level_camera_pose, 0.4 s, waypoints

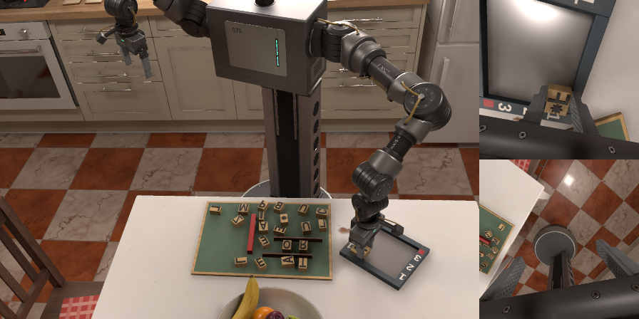R -407 808 1383, 0 100 0, -66 0 75, 110. L 247 1211 919, 0 100 0, -69 0 -72, 35. Camera 1999, -7 66 74, 99 10 0
R398702596500600500434500575110 L562803480500600500431500428035

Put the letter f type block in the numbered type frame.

L561804480500600500431500428029
